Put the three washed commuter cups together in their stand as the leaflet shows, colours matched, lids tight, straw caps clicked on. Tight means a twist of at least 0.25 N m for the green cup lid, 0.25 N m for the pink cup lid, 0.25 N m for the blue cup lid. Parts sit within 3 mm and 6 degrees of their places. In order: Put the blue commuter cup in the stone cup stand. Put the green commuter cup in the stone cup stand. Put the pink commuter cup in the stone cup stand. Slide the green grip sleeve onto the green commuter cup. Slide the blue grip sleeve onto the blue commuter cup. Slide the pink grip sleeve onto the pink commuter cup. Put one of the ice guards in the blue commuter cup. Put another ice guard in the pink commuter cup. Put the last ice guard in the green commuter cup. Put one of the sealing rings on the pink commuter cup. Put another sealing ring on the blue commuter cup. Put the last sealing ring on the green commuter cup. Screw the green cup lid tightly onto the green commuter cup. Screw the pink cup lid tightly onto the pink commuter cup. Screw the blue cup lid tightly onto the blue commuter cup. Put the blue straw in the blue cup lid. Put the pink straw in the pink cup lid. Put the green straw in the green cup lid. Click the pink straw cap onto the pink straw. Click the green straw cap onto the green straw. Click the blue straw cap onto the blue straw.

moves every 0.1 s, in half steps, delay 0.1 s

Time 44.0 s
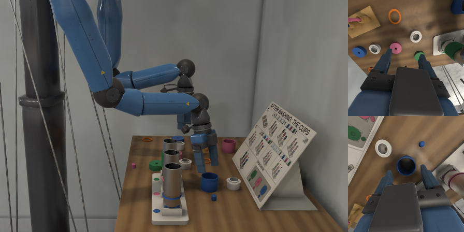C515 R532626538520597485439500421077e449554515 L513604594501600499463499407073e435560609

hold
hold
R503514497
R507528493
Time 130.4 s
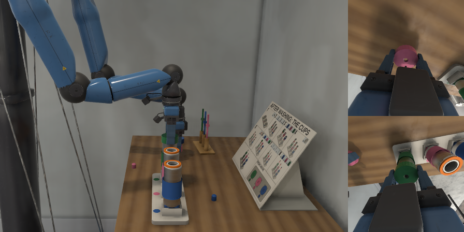C515 R497603546500600499487499401059e422553521 L503635607500600500522500402059e426558614

R500504500501604499500
R500504500500604500500
R500504500500604500500
R500504500500604497500
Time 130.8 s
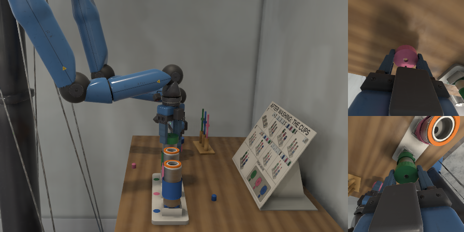C515 R497604546500600499420500441059e422552521 L503635607500600500522500402059e426558614

R500504500500604497500
R500504500501604499500
R500504500501604499500
R500504500501604499500
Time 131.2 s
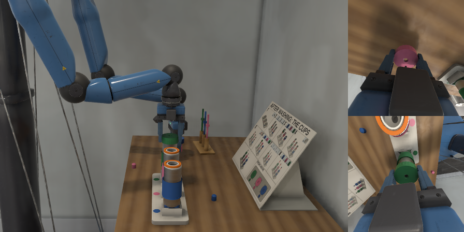C515 R497604546500600499401500517059e422553521 L503635607500600500522500402059e426558614

R500504500500604500500
R500504500500604500500
R500504500500596497500
R500504500499558499500
